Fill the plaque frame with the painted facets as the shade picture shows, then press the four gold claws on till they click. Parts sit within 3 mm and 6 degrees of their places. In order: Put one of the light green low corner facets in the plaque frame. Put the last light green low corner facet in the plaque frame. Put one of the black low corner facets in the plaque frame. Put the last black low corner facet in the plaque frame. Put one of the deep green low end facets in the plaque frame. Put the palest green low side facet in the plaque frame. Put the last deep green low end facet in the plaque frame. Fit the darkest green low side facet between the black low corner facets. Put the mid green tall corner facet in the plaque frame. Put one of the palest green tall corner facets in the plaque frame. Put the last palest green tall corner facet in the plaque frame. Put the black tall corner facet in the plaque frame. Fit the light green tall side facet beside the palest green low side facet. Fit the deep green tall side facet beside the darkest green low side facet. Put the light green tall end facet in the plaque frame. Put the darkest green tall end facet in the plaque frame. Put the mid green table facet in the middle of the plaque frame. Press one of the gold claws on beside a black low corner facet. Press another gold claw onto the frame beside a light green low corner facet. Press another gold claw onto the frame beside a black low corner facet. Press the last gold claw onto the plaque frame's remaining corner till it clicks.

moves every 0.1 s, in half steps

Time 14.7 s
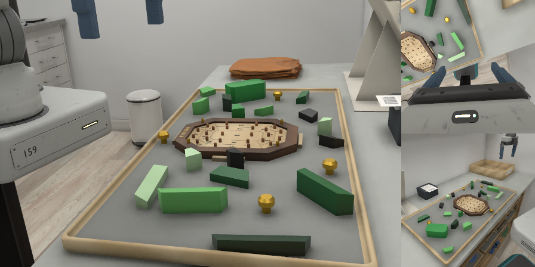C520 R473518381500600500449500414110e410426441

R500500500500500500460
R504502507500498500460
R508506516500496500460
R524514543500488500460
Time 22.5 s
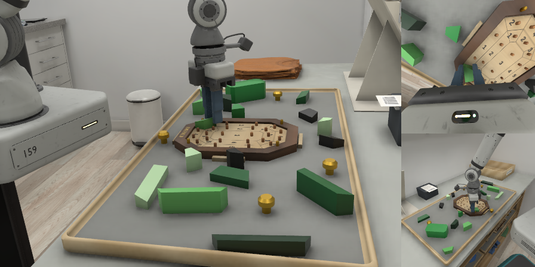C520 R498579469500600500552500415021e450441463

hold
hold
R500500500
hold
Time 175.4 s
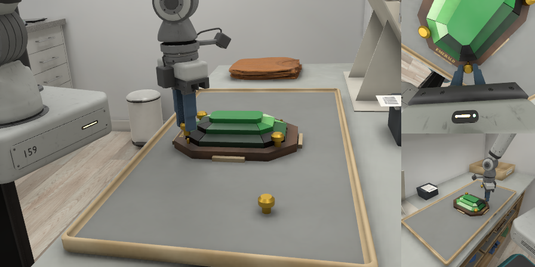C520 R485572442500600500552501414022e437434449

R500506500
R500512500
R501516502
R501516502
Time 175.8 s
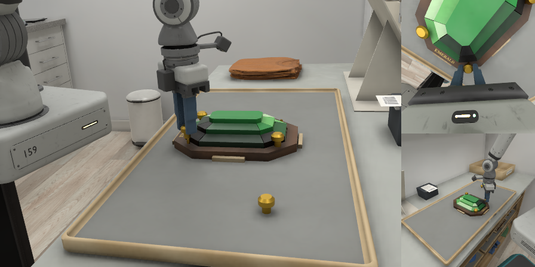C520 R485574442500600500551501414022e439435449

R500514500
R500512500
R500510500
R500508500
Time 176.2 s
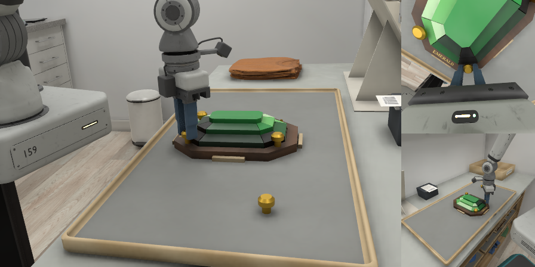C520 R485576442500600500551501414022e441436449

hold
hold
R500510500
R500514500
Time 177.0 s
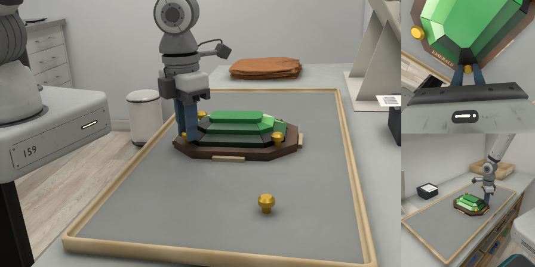C520 R485577442500600500552500414023e442436449

R498506501
R498500501
R498496501
R498494501
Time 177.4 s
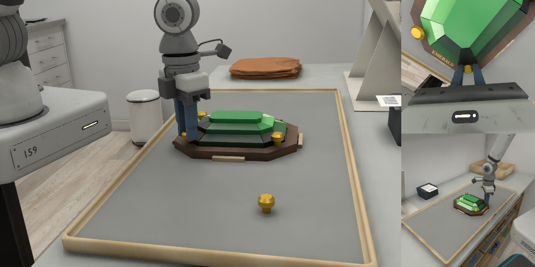C520 R485577442500600500551500414022e442436449

hold
hold
hold
R500496500500500500511
hold
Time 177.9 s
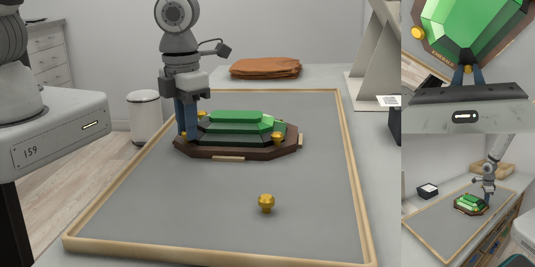C520 R485577442500600500551500414023e442436449

hold
hold
hold
hold
R498486501500500500504
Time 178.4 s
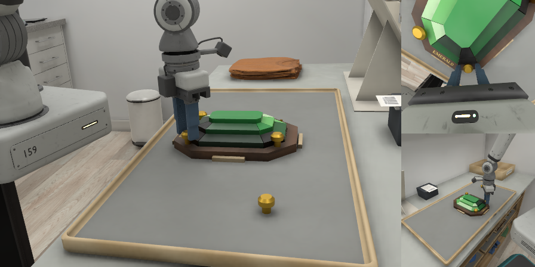C520 R485576442500600500551500414033e441436449

R499472498
R503458489
R511456472
R528464441
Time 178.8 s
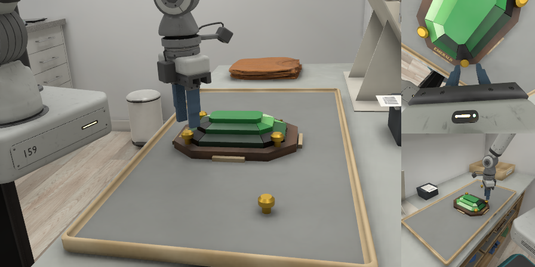C520 R487568439500600500552500414037e435433449

R543476410
R552490389
R554496382
R553500381
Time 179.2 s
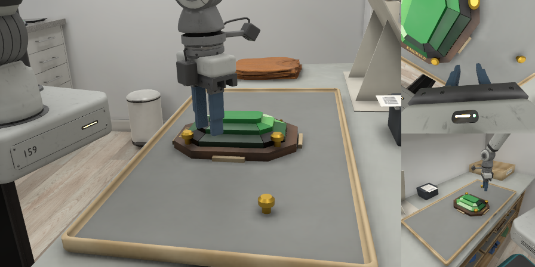C520 R496566420500600501551501414037e439436440

R553502381
R553510381
R554518382
R550530392
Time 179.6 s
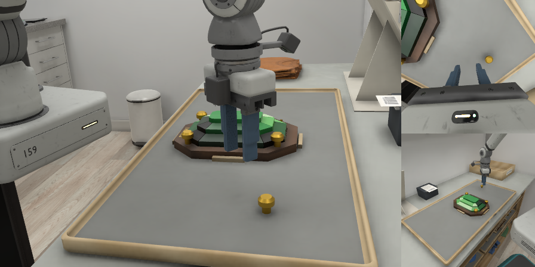C520 R508568394500600501552501414037e448444427

R544538406
R531536436
R516528465
R507514488
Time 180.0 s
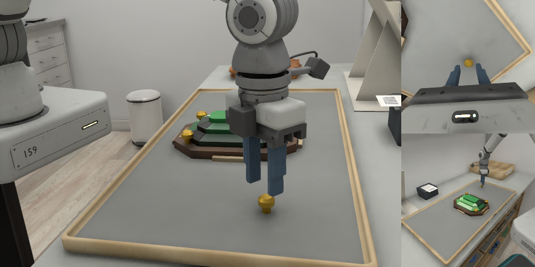C520 R514575383500600501552501414037e455454418

hold
hold
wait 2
R501514502
R503526503
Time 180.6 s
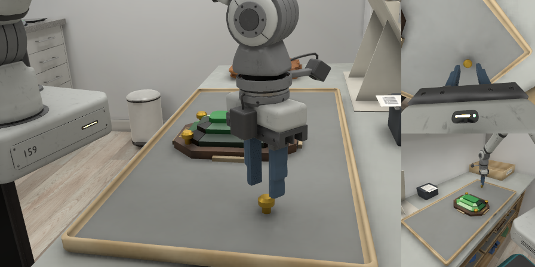C520 R514576382500600500551500414037e455454418

R502532501
R502524499
R500514500
hold
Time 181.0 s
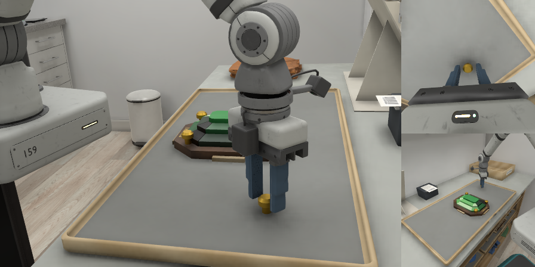C520 R514581383500600500551501414037e457457417

hold
hold
R498498501500500500463
hold
hold
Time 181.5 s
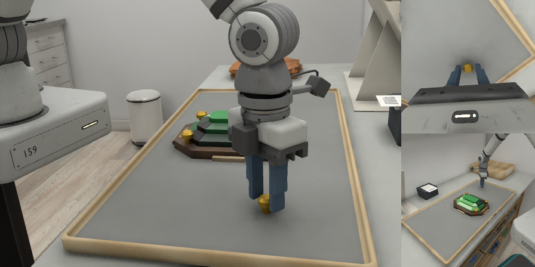C520 R514581383500600500551500414030e457457417

R500500500
hold
hold
R500488500
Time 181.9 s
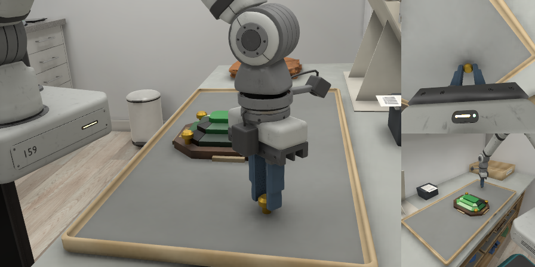C520 R514581383500600500551501414022e457457417

R500466500
R502440506
R503422520
R512426546
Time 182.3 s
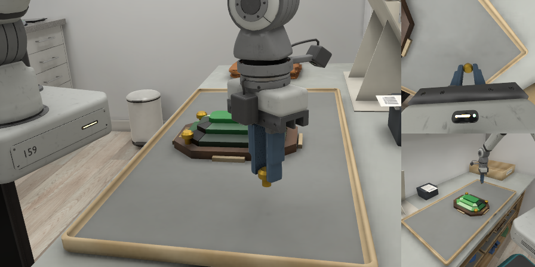C520 R515571384500600500551500414022e454452420

R521444581
R528468608500500500500
R532486624
R533496628
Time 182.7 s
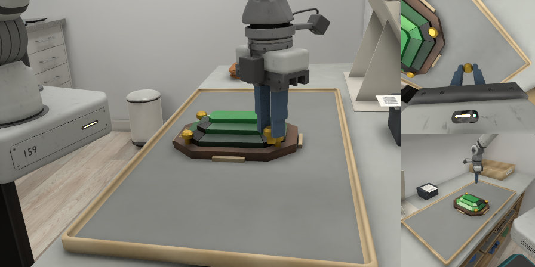C520 R520563407500600500551500414022e452446431

R535500627
R535500627
R533500628
R533500628
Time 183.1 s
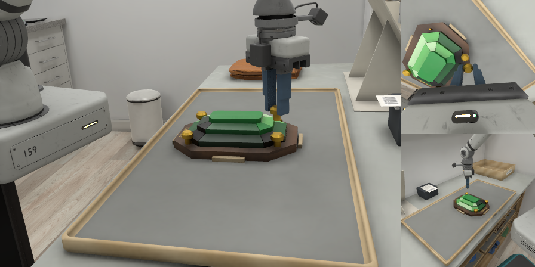C520 R527563432500600500551500414022e455445443

R533500628
R532508622
R529518612
R522532585
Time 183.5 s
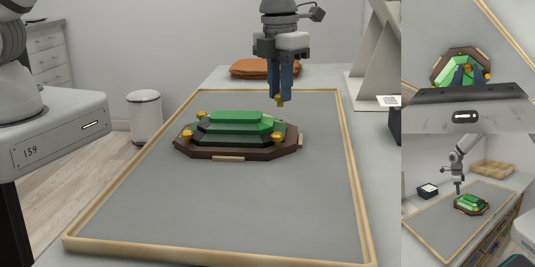C520 R532564454500600500551500414022e459448455

R514544552
R508542523
R502526508
R501510502
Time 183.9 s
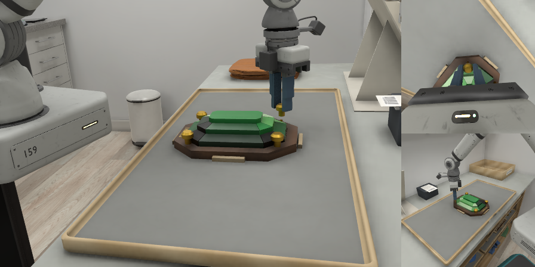C520 R534572461500600500551500414022e464452458

hold
hold
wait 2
R500504500
R500508500
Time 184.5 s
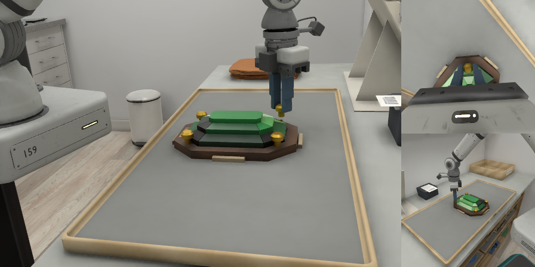C520 R534572461500600500551500414022e464452458

R500512500
R500514500
R500514500
R500512500
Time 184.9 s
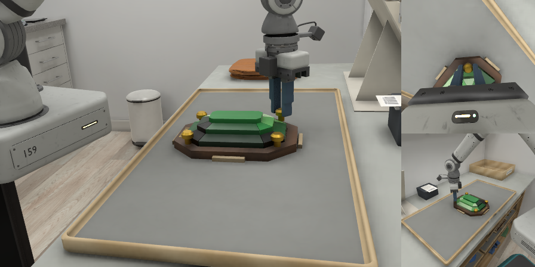C520 R534575461500600500551500414022e465453458

R500512500
R500508500
hold
hold
R500508500
